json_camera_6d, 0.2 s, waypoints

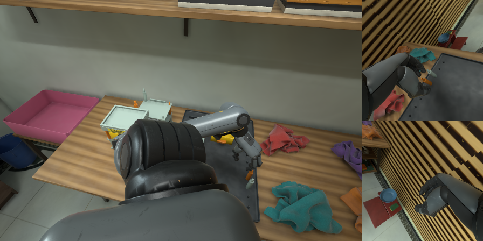R 420 702 -115, -1 69 73, 97 -16 16, 28, tips 17 24 124, 25 69 125, 6 68 125, -13 41 67. L 246 166 694, 1 70 71, -77 -45 46, 38, tips 17 -20 123, 26 -74 125, 6 -74 124, -13 -40 67. Base. Head 80 45. Camera 749, 0 -70 -71
{"right": {"position": [0.420, 0.702, -0.115], "rotation": [-0.228, -0.709, 0.668, 0.974, -0.162, 0.161], "gripper": 0.028, "thumb": [0.017, 0.024, 0.124], "index": [0.025, 0.069, 0.125], "middle": [0.006, 0.068, 0.125], "ring": [-0.013, 0.041, 0.067]}, "left": {"position": [0.246, 0.166, 0.694], "rotation": [-0.643, 0.549, -0.534, -0.766, -0.450, 0.459], "gripper": 0.038, "thumb": [0.017, -0.020, 0.123], "index": [0.026, -0.074, 0.125], "middle": [0.006, -0.074, 0.124], "ring": [-0.013, -0.040, 0.067]}, "base": [0.000, 0.000, 0.000], "head": [1.401, 0.789]}

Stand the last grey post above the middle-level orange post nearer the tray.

{"right": {"position": [0.420, 0.702, -0.115], "rotation": [-0.228, -0.709, 0.667, 0.974, -0.162, 0.161], "gripper": 0.027, "thumb": [0.017, 0.024, 0.123], "index": [0.025, 0.069, 0.125], "middle": [0.006, 0.068, 0.125], "ring": [-0.013, 0.041, 0.066]}, "left": {"position": [0.275, 0.198, 0.684], "rotation": [-0.675, 0.535, -0.509, -0.738, -0.475, 0.480], "gripper": 0.038, "thumb": [0.017, -0.020, 0.123], "index": [0.026, -0.075, 0.125], "middle": [0.006, -0.074, 0.124], "ring": [-0.013, -0.040, 0.066]}, "base": [0.000, 0.000, 0.000], "head": [1.401, 0.789]}
